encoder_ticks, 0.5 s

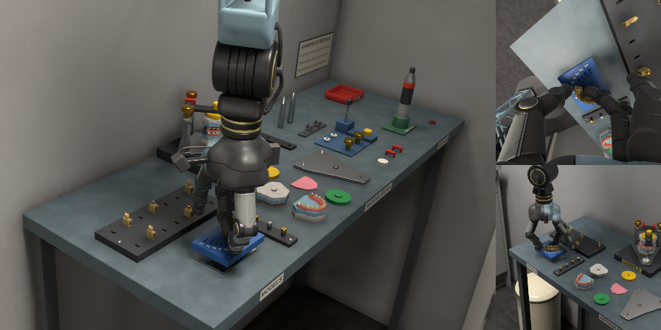R joints -49 75 -11 107 94 11 -30, 470 333 57, -1 0 -100, 95 -31 -1, 21, tips 0 -23 175, 30 94 176, 0 21 178, -30 96 176. Torso joints 859. Camera -159 841 589, 68 -57 -45, -60 -79 9
1485,2900,1922,3262,3122,2171,1710,21,0,-23,175,30,94,176,0,21,178,-30,96,176,859

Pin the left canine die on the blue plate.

1476,2880,1836,3235,2943,2254,1760,22,0,-24,175,30,118,162,0,22,178,-30,120,161,858
